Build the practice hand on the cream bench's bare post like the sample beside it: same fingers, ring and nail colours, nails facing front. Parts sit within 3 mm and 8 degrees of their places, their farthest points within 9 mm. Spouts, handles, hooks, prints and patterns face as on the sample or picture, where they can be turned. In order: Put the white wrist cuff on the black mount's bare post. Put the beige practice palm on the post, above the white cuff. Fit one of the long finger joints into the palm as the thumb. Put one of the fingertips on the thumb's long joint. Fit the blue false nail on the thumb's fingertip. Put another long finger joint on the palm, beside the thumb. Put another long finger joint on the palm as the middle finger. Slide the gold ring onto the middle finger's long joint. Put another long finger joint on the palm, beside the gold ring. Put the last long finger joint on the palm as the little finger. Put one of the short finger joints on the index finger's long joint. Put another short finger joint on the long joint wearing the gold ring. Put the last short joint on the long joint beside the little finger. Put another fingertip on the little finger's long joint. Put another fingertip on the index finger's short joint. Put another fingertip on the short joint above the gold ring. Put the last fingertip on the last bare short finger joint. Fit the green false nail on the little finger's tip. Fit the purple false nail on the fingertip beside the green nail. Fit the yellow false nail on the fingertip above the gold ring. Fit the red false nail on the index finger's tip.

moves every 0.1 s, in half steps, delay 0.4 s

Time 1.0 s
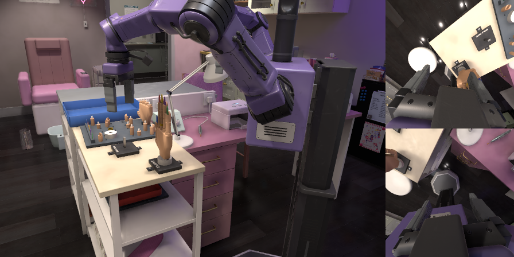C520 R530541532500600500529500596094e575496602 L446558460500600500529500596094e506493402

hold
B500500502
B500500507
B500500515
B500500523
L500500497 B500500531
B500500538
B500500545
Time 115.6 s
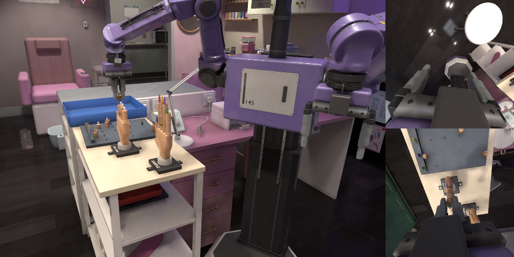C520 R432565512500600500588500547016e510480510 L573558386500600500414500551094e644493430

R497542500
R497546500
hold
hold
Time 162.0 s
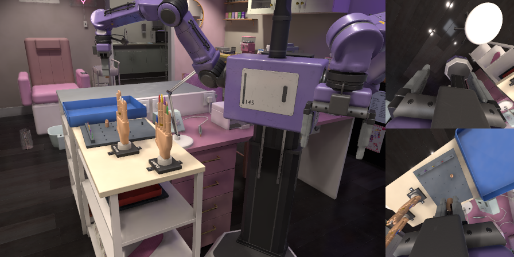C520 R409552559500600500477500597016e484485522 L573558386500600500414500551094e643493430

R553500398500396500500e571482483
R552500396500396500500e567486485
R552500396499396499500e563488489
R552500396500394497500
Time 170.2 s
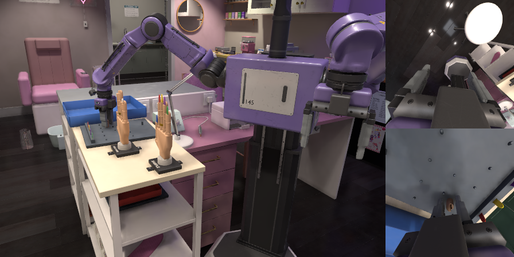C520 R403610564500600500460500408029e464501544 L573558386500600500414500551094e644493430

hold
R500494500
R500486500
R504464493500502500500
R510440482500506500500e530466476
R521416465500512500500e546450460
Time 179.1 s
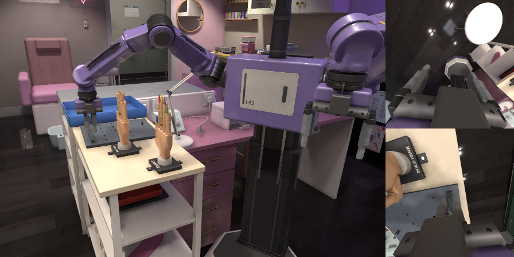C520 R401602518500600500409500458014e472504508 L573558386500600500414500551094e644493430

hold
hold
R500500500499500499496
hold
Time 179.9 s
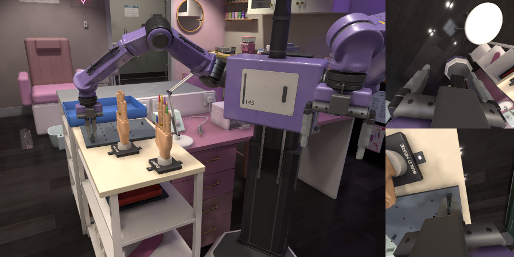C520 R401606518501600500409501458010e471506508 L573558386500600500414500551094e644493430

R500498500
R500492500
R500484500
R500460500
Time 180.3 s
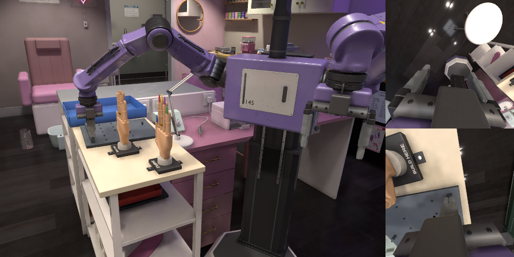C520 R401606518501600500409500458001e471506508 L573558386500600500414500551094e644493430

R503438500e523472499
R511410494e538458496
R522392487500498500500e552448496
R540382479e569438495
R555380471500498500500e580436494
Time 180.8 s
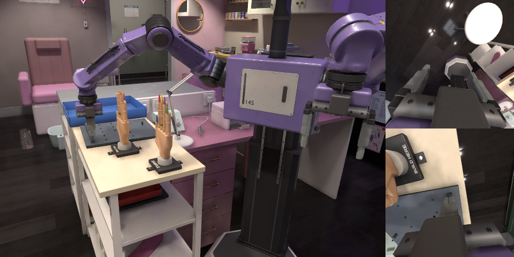C520 R401604518501600500409501458001e471505509 L573558386500600500414500551094e644493430

R566382465500498500500e590438492
R571384462500496500500e596442494
R574384462e596448497
R574384462e595454502
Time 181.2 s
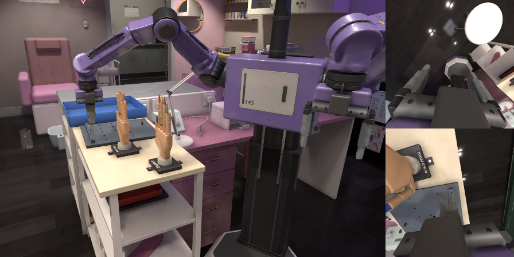C520 R403588516500600500410500457001e479497508 L572558386500600500414500551094e643493430

R574384462501498499500e592460504
R576388460500496497500e590468507
R581402457
R587422454500496497500
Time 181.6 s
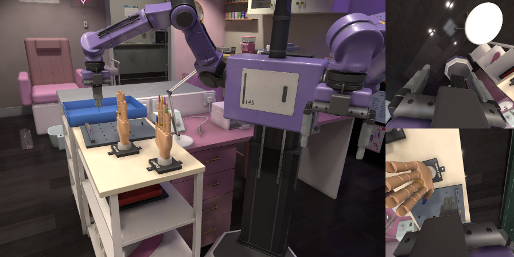C520 R414570510500600499410499456001e493487507 L573558386500600500414500551094e643493430

R584460454
R577498459
R553532470501498499500
R532548483e520498502
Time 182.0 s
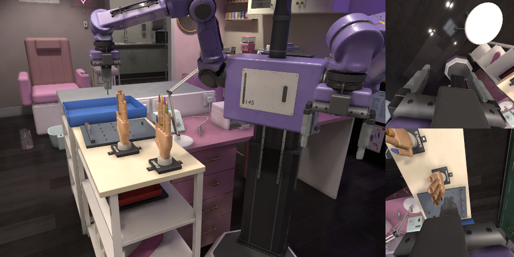C520 R426552504500600500411500454001e508482508 L573558386500600500414500551094e643493430

R512546492
R504532498
R503518500
hold
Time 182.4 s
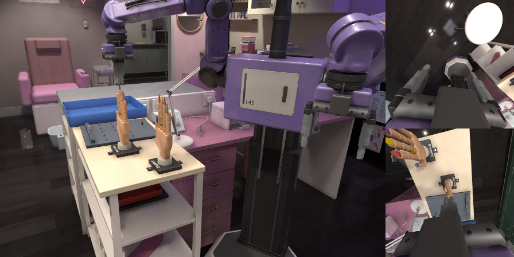C520 R438549498500600500412500453001e520480507 L573558386500600500414500551094e643493430

hold
hold
hold
hold
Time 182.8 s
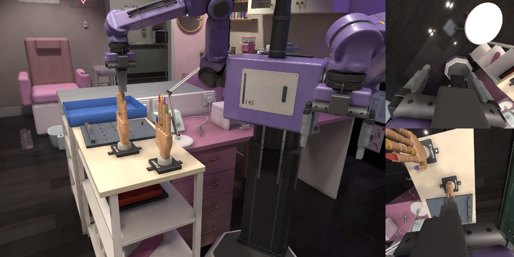C520 R440555497501600500412501453001e520480508 L572558386500600500414500551094e644493430

R499502501
R500508500
R500512500499500501500
R500516500
R499516501
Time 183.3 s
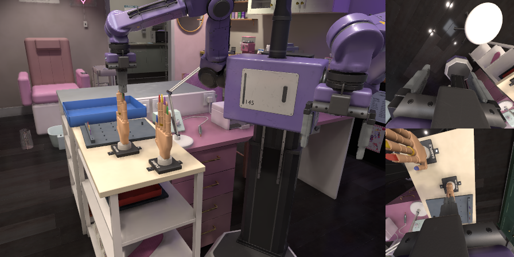C520 R440555497501600500412501453001e520480508 L573558386500600500414500551094e644493430

R500516503
R499514501
R500516500
R500516500
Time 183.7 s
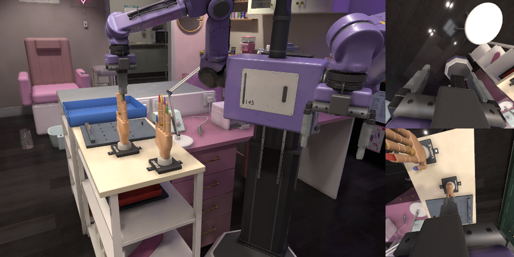C520 R440556497500600500412500453001e520480507 L573558386500600500414500551094e644493430

R500516500
R500516500
R500516500
R499516501
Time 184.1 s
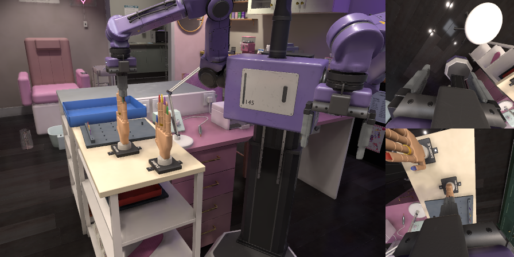C520 R440559497500600500412500453001e520481507 L573558386500600500414500551094e644493430

R499512501500498500500
hold
hold
hold
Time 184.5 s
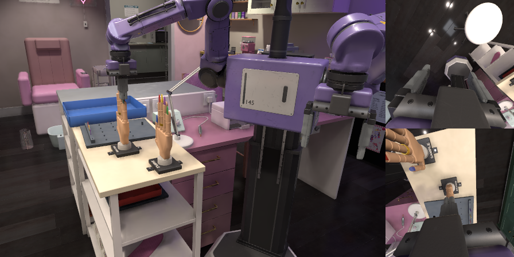C520 R440561497500600500412500453001e519481506 L573558386500600500414500551094e644493430

hold
hold
hold
R499502501
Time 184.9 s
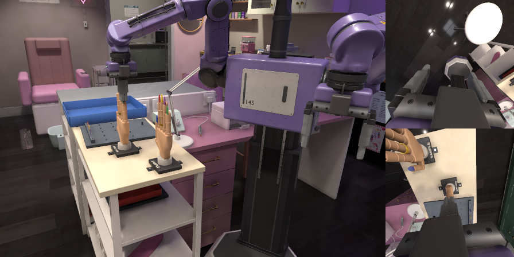C520 R440562497500600499412500452001e519481506 L573558386500600500414500551094e644493430

R499502501500500500513
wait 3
R500496500
R500482500
R497466500
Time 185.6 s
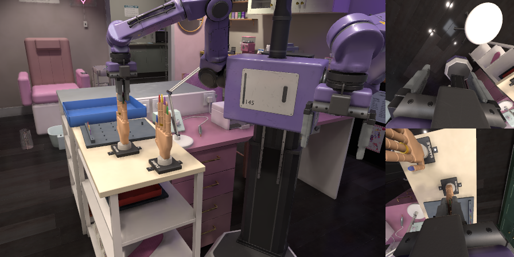C520 R440563497500600499412500452014e519481506 L573558386500600500414500551094e644493430

R493440505e506492511
R484422512e498490517
R463428529500502500500e476490521
R442452545e450494523
R421496558e427500518
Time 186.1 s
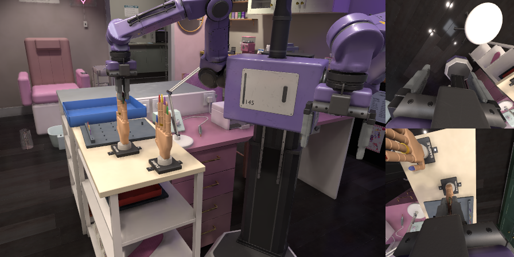C520 R439560497500600499412499452014e519481507 L573558386500600500414500551094e644493430

R413536565500502500500e411510512
R413572565500504500500
R419594561
R423606560501504501500
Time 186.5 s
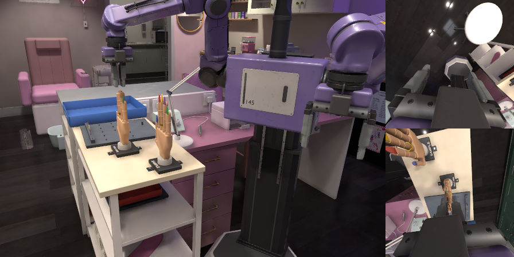C520 R435550500500600499412499452014e517479510 L573558386500600500414500551094e644493430

R424610558e400540504
R424612558501504501500e400548507
R423614557e399554512
R423614557e399562517
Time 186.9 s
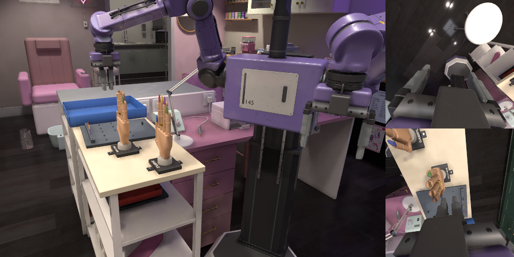C520 R422558510501600499411500454014e502481512 L572558386500600500414500551094e644493430

R425614557499502501500e402566520
R432608552
R440600546500504503500
R457580534
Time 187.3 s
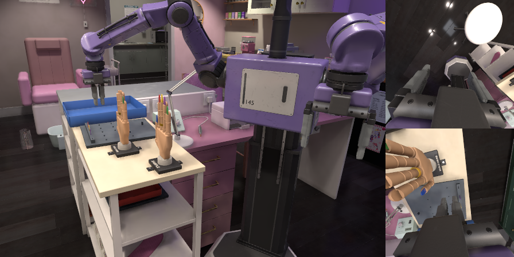C520 R409575519501600500411501455014e486488513 L573558386500600500414500551094e644493430

R474558520
R488532508
hold
hold
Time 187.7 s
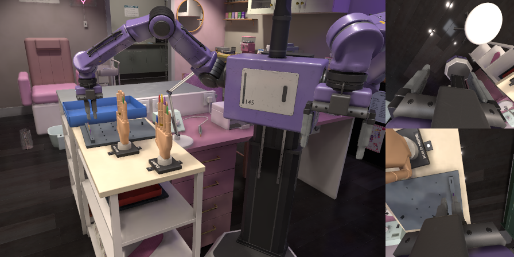C520 R398592527501600499410501456014e472498517 L572558386500600500414500551094e644493430

R500502500
hold
hold
R501508501
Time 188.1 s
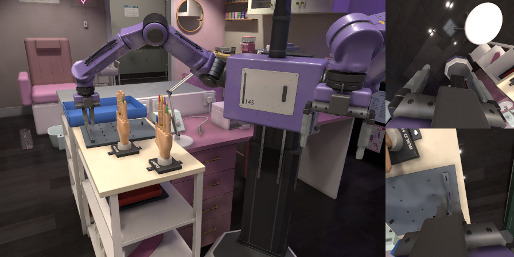C520 R395599530500600500410500457014e467503518 L573558386500600500414500551094e644493430

R501514501
R501526501
R500534500
R500532500
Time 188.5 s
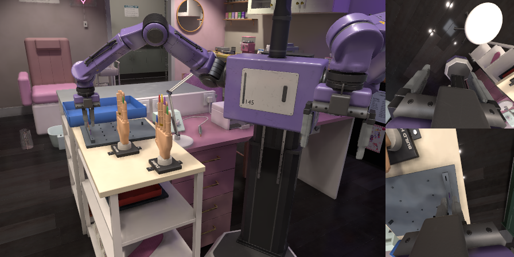C520 R395599530500600500410500457014e467503518 L573558386500600500414500551094e644493430

R500524500
hold
hold
hold
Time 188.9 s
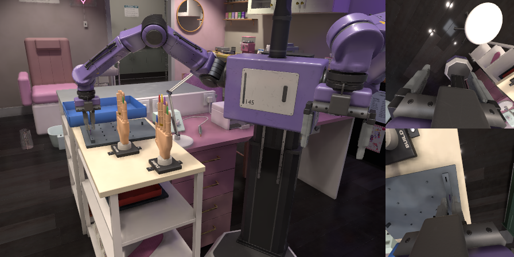C520 R395603530500600500410500457014e466504518 L573558386500600500414500551094e644493430

hold
R500500500499500499496
hold
R500500500500500500497
R501500501500500500497
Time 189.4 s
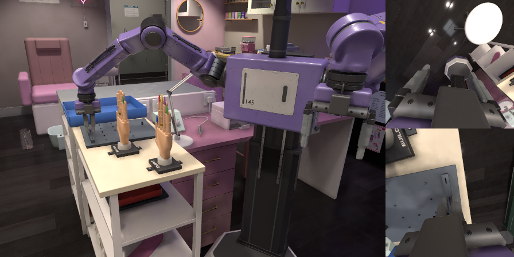C520 R395606530500600500410500457014e465506518 L573558386500600500414500551094e644493430

hold
R500500500500500500497
R500496500
R500488500
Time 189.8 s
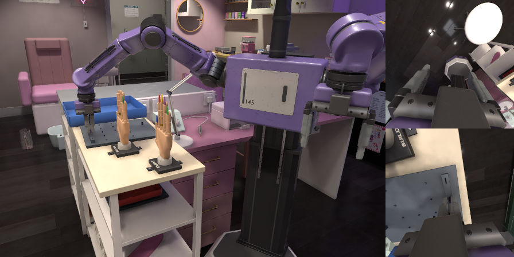C520 R395606530500600499410500457008e465506519 L573558386500600500414500551094e644493430

R500470500
R503442500e520476496
R510414495e534460492
R523390486e552444490
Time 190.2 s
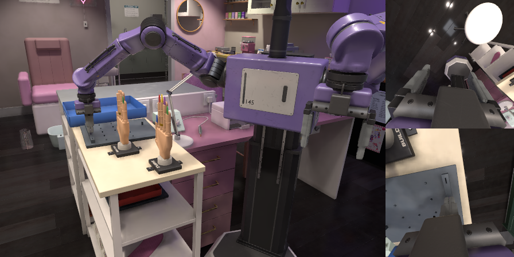C520 R395606530500600499410500457001e465506519 L573558386500600500414500551094e644493430

R541378472500498500500e569434486
R559374461e583428482
R571374453501496499500e595430480
R578376449e602434481
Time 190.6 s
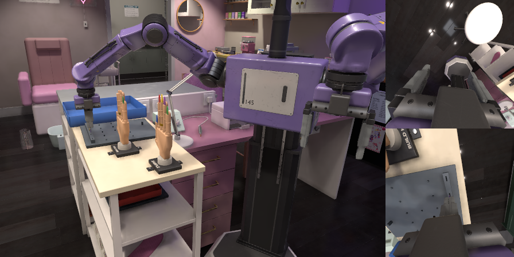C520 R395599530500600499410500457001e468502518 L572558386500600500414500551094e644493430

R582378447501496499500e605440484
R583378448e606448490
R585380447500496497500e606454492
R586384445e603462495
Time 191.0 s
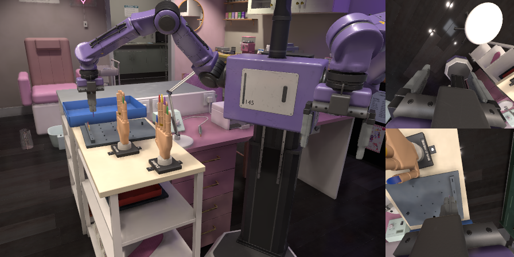C520 R403579525500600499410499456001e480491516 L573558386500600500414500551094e643493430

R590398441499496499500e602470497
R594422439e602480494
R590454441e590490489
R576486450501498499500
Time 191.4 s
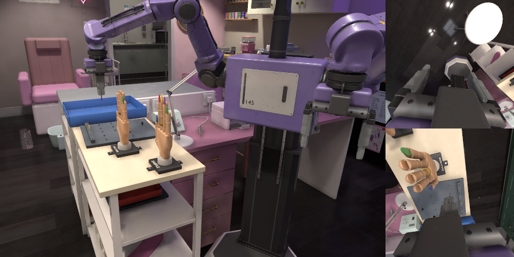C520 R416560517500600500411500455001e497482513 L573558386500600500414500551094e643493430

R553508464
R530520478500498497500
R514518491
hold
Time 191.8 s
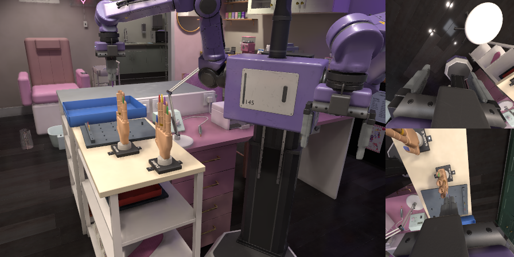C520 R430546507499600499412499453001e513478512 L573558386500600500414500551094e643493430

hold
R500502500
hold
hold
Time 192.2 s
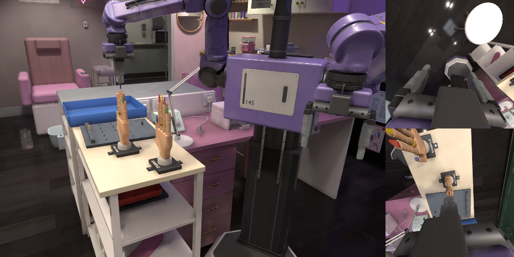C520 R436548503500600500412500452001e519479511 L573558386500600500414500551094e643493430

hold
R500502500
R501506501
R501510501
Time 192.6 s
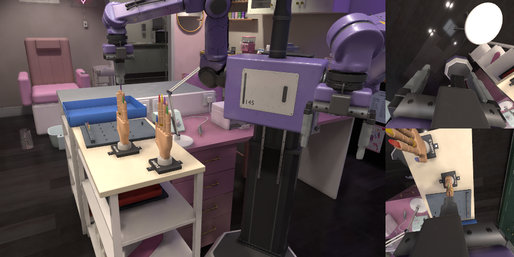C520 R437548503500600499412500452001e519479511 L573558386500600500414500551094e644493430

R501514501501500501500
R500516500
R500516500
R501516499
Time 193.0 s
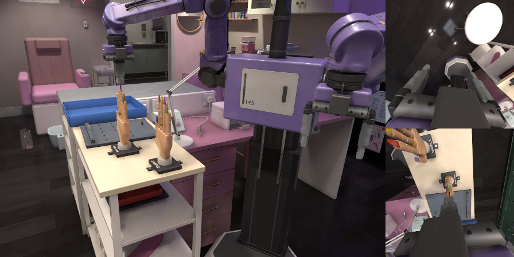C520 R437549503500600499412500452001e518479511 L573558386500600500414500551094e644493430

R501516499
R500516500
R500516500
R499516501
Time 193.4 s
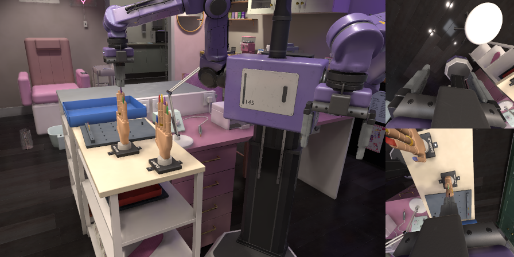C520 R437551503500600500412500452001e519479510 L573558386500600500414500551094e644493430

R499514501
R497514500
R497512500
hold
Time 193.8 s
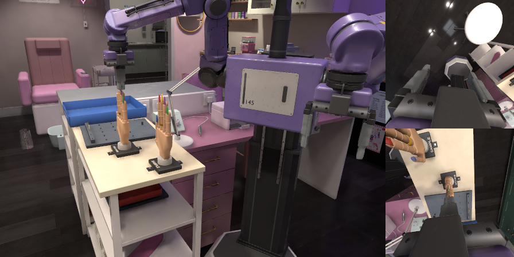C520 R437554503500600500412500452001e518479510 L573558386500600500414500551094e644493430

hold
R499506501
hold
hold
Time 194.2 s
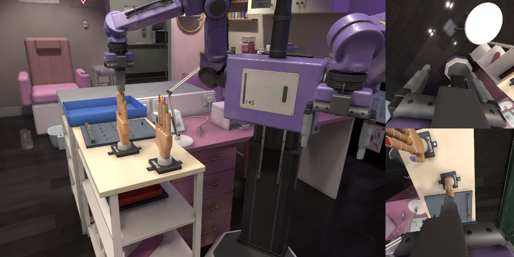C520 R437555503500600500412500452001e518479509 L573558386500600500414500551094e644493430

R499504501
hold
R499502501
R497502500500500500513
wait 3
R501496501
R501482501
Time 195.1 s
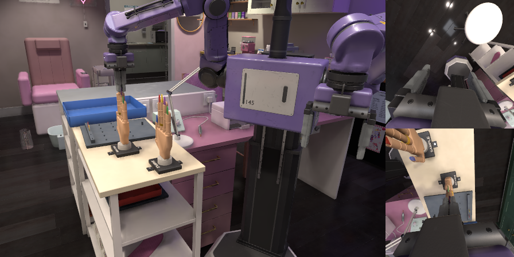C520 R437556503500600500412500452014e517479509 L573558386500600500414500551094e644493430

R497468503e504498501
R485450514
R469442526500502500500
R446458546
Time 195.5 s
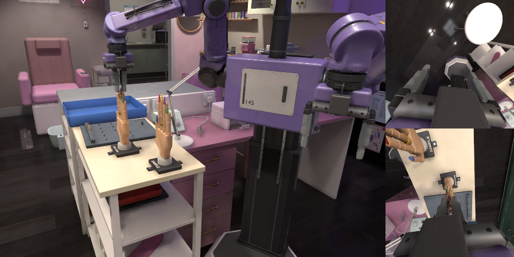C520 R436556503500600500412500452013e517479509 L573558386500600500414500551094e644493430

R426486562
R415528572501502499500e412510518
R412562572500504500500e406518513
R415586569e404528508
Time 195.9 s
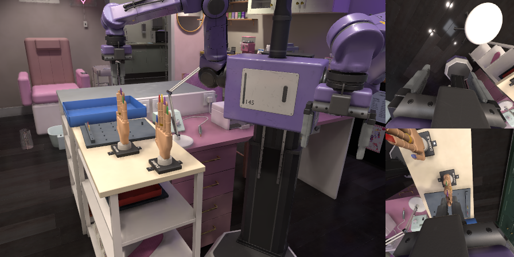C520 R434548505500600500412500453013e517479511 L573558386500600500414500551094e644493430

R420600566e403532510
R423608565501502501500
R425612567
R423614565501504501500
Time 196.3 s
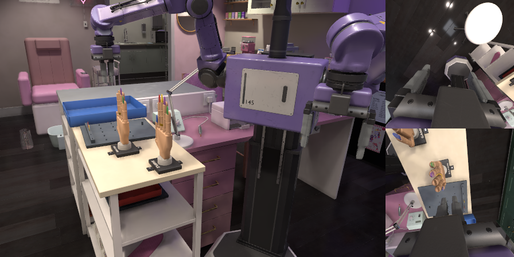C520 R421552516501600500411501454013e505479514 L573558386500600500414500551094e644493430

R423614565
R424612564500504503500e405568525
R426612562e408574528
R433606558500502503500e417576528
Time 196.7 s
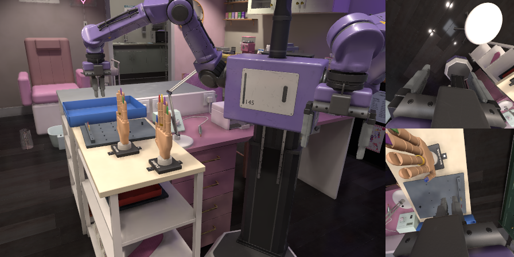C520 R409568526501600500411501455013e489485517 L573558386500600500414500551094e644493430

R442600550
R457580537500502503500
R473558524
R486532509
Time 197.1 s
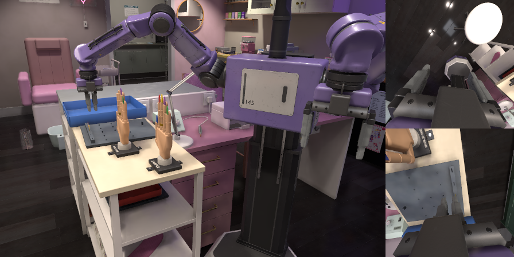C520 R397586536501600500410501456013e473495521 L573558386500600500414500551094e644493430

hold
hold
hold
hold
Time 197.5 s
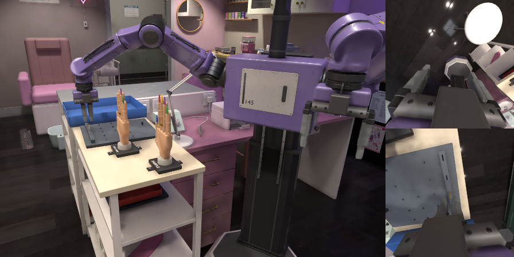C520 R390598541500600500410500457013e463505525 L572558386500600500414500551094e644493430

R500508503
R501514501
R503526503
R501534501499500499500
R501532501
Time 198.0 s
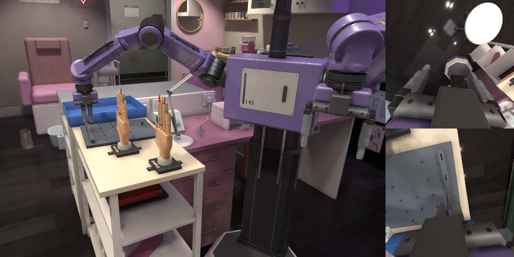C520 R389599541500600500410500457013e462506525 L573558386500600500414500551094e644493430

R500524500
R500514500500500500500
hold
hold
